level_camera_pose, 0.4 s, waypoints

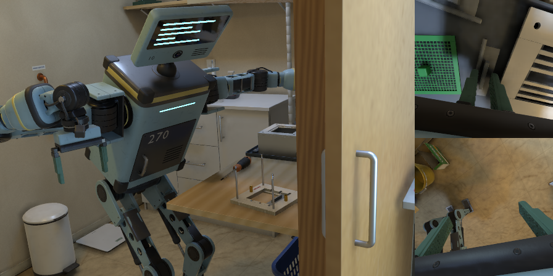R -360 370 1120, 0 100 0, -81 0 -58, 110. L 513 514 2064, -1 100 1, -52 0 -85, 20. Base. Camera 542, -2 26 97, 100 7 0
R410592530500600500419500442110 L628629766499600501448500415020 B500500500

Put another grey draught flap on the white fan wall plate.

R410592530501600501418501442110 L628628766499600501447500415000
